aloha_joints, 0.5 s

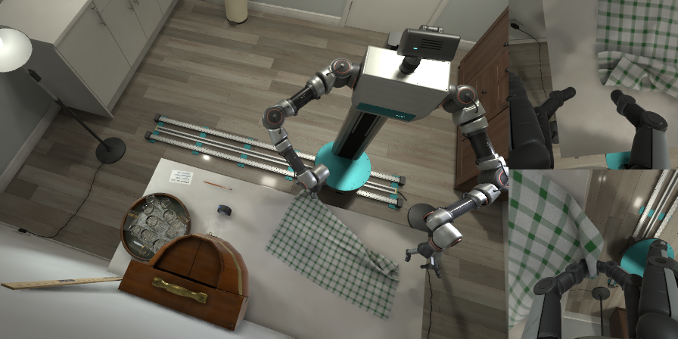R joints 79 43 -105 96 -103 67 36, 509 -224 818, 4 0 -100, -94 -34 -4, 0, tips 0 -13 143, 23 85 143, 0 4 141, -23 87 142. L joints 68 42 -79 89 59 -68 131, 735 302 906, 39 -5 -92, -14 -99 0, 50, tips 0 35 145, 23 -99 132, 0 -33 147, -23 -98 133. Torso joints 726. Base. Camera 1069 -324 2272, -37 -15 -92, -31 95 -3
[1.184, 0.731, -1.377, 1.548, 1.022, -1.183, 2.290, 0.40, 0.000, 0.035, 0.145, 0.023, -0.099, 0.132, 0.000, -0.033, 0.147, -0.023, -0.098, 0.133, 1.381, 0.755, -1.839, 1.668, -1.793, 1.168, 0.635, 0.00, 0.000, -0.013, 0.143, 0.023, 0.085, 0.143, 0.000, 0.004, 0.141, -0.023, 0.087, 0.142, 0.726, 0.000, 0.000, 0.000]

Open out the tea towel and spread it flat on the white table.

[1.182, 0.710, -1.372, 1.523, 0.997, -1.190, 2.344, 0.40, 0.000, 0.035, 0.145, 0.023, -0.103, 0.128, 0.000, -0.034, 0.146, -0.023, -0.103, 0.128, 1.380, 0.756, -1.839, 1.668, -1.792, 1.167, 0.635, 0.00, 0.000, 0.009, 0.131, 0.023, 0.089, 0.139, 0.000, -0.021, 0.126, -0.023, 0.089, 0.140, 0.727, 0.000, 0.000, 0.000]
